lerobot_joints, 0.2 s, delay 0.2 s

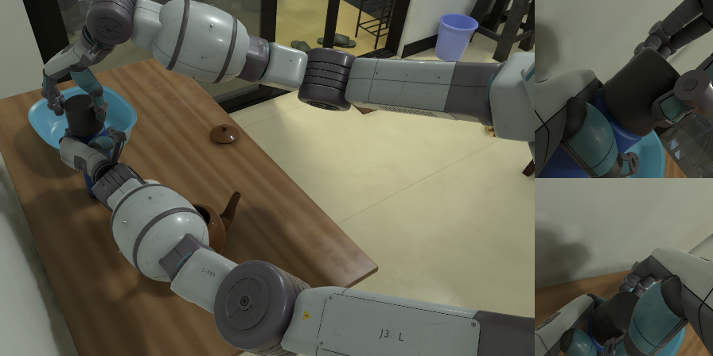R joints 95 30 -39 67 38 -79 22, 995 -308 948, -1 -1 -100, 100 -7 -1, 76, tips 23 10 153, 34 106 155, 9 107 155. L joints 93 -10 -69 33 76 -1 58, 1005 -350 850, 20 -95 -24, -98 -20 -1, 27, tips 21 -23 152, 29 -77 152, 6 -63 153. Torso joints 385. Camera 454 429 1549, 12 -71 -69, -98 -20 4
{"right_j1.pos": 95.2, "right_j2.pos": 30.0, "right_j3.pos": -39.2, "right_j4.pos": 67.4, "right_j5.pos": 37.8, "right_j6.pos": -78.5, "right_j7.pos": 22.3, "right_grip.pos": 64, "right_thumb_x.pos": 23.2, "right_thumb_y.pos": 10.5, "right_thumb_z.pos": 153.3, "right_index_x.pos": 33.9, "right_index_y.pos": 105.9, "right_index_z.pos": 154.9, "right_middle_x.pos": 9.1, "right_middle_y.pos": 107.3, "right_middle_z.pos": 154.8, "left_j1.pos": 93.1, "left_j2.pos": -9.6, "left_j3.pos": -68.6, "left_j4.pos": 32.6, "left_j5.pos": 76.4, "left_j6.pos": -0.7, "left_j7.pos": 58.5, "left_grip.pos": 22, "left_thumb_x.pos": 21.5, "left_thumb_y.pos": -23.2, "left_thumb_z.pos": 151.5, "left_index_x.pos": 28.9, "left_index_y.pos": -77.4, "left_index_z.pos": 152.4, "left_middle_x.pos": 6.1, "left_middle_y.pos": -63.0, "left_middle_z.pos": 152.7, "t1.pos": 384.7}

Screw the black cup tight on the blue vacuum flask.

{"right_j1.pos": 98.2, "right_j2.pos": 30.3, "right_j3.pos": -37.9, "right_j4.pos": 56.3, "right_j5.pos": 62.8, "right_j6.pos": -74.2, "right_j7.pos": -20.8, "right_grip.pos": 59, "right_thumb_x.pos": 21.2, "right_thumb_y.pos": 10.2, "right_thumb_z.pos": 153.4, "right_index_x.pos": 33.9, "right_index_y.pos": 100.8, "right_index_z.pos": 154.9, "right_middle_x.pos": 9.1, "right_middle_y.pos": 99.8, "right_middle_z.pos": 154.8, "left_j1.pos": 94.2, "left_j2.pos": -9.1, "left_j3.pos": -72.9, "left_j4.pos": 32.5, "left_j5.pos": 79.0, "left_j6.pos": 0.5, "left_j7.pos": 60.5, "left_grip.pos": 10, "left_thumb_x.pos": 22.6, "left_thumb_y.pos": -45.6, "left_thumb_z.pos": 148.5, "left_index_x.pos": 29.7, "left_index_y.pos": -68.0, "left_index_z.pos": 150.1, "left_middle_x.pos": 7.0, "left_middle_y.pos": -53.1, "left_middle_z.pos": 147.9, "t1.pos": 385.2}
